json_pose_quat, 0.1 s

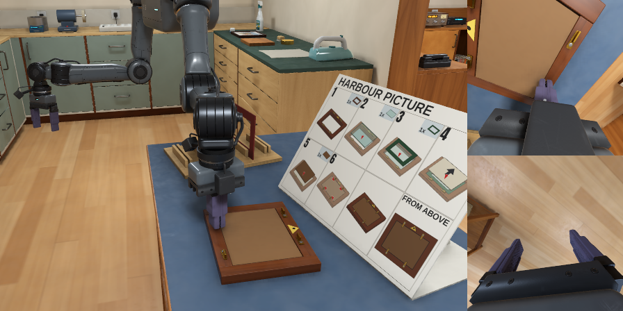R 461 -269 790, 7 9 -99, 57 -82 -3, 94. L 212 783 885, 0 0 -100, 100 2 0, 2. Base. Camera 496 1423 1319, -41 -82 -39, -89 45 0
{"right": {"position": [0.461, -0.269, 0.790], "rotation": [0.032, -0.954, -0.296, -0.045], "gripper": 0.094}, "left": {"position": [0.212, 0.783, 0.885], "rotation": [0.000, 0.701, 0.713, -0.001], "gripper": 0.002}, "base": [0.000, 0.000, 0.000]}

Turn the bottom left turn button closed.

{"left": {"position": [0.207, 0.781, 0.885], "rotation": [0.000, 0.520, 0.854, -0.001], "gripper": 0.000}}
